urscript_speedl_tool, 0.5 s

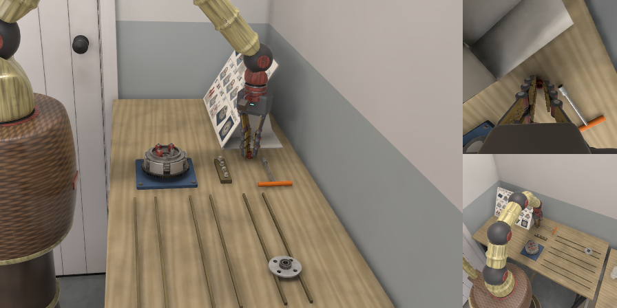R 98 695 1462, 0 100 0, 92 0 -39, 15. Base. Camera 1544, 3 44 90, 100 -6 0

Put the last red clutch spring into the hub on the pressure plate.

speedl(in_tool([-0.013, -0.010, -0.043, 0.00, 0.00, 0.15]), a=5)
rq_move(233)
set_base([0.000, 0.000, 0.000])
